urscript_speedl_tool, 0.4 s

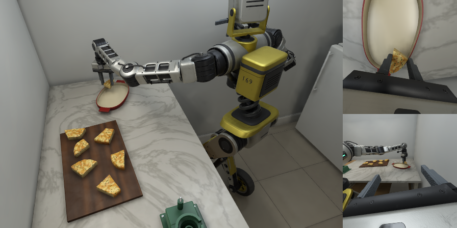R 277 472 1296, -93 7 -36, -37 -17 91, 110. L -342 696 1110, 1 100 0, -99 1 12, 41. Base. Camera 760, 0 64 77, 100 0 0

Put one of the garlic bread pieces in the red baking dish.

speedl(in_tool([0.000, 0.000, 0.000, 0.00, 0.00, 0.00]), a=5) # right
rq_move(0) # right
speedl(in_tool([-0.024, 0.002, 0.000, -0.02, 0.01, -0.06]), a=5) # left
rq_move(163) # left
set_base([0.000, 0.000, 0.000])
